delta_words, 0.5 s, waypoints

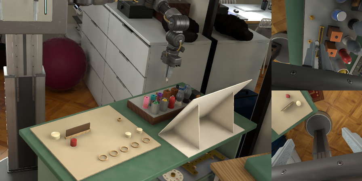R -385 416 1298, 0 100 0, -94 0 -34, 110. L 264 768 1700, -1 100 0, 56 1 -83, 9. Base. Camera 925, 6 46 89, 99 -12 0

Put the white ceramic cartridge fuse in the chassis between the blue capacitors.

R right 0 L right 72 down 20 away 76 ccw 6 close 9 B500500500
